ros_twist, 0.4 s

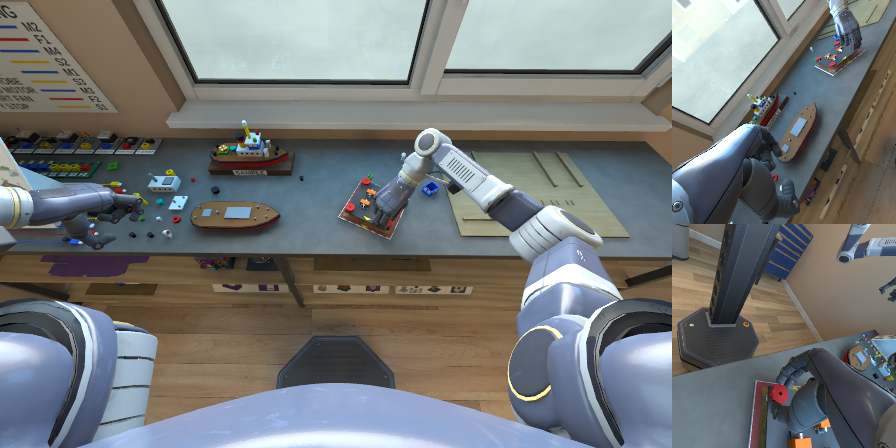R 483 -153 52, 0 0 -100, -62 79 0, 25, tips 14 27 124, 23 67 125, 6 67 125, -10 41 64, -21 39 58. L 345 421 231, 0 -1 -100, -88 48 0, 21, tips 17 -22 107, 17 -72 108, 6 -43 74, -10 -40 66, -21 -39 60. Base. Head 0 57. Camera 104 2 633, 54 0 -84, 0 -100 0

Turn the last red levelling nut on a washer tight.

right_twist: {linear: {x: 0.000, y: -0.003, z: -0.001}, angular: {x: -0.01, y: 0.01, z: -2.08}}
right_gripper: {position: 0.009}
right_thumb: {thumb_x: 0.000, thumb_y: 0.004, thumb_z: -0.002}
right_index: {index_x: 0.000, index_y: -0.004, index_z: -0.002}
right_middle: {middle_x: 0.000, middle_y: -0.003, middle_z: -0.005}
right_ring: {ring_x: 0.000, ring_y: 0.000, ring_z: -0.006}
right_little: {little_x: 0.001, little_y: 0.000, little_z: -0.003}
left_twist: {linear: {x: -0.001, y: -0.002, z: 0.001}, angular: {x: 0.00, y: 0.00, z: 0.00}}
left_gripper: {position: 0.021}
left_thumb: {thumb_x: 0.000, thumb_y: 0.000, thumb_z: 0.000}
left_index: {index_x: 0.000, index_y: 0.000, index_z: 0.000}
left_middle: {middle_x: 0.000, middle_y: 0.000, middle_z: 0.000}
left_ring: {ring_x: 0.000, ring_y: 0.000, ring_z: 0.000}
left_little: {little_x: 0.000, little_y: 0.000, little_z: 0.000}
cmd_vel: {linear: {x: 0.000, y: 0.000}, angular: {z: 0.000}}
head: {pan: 0.00, tilt: 0.00}
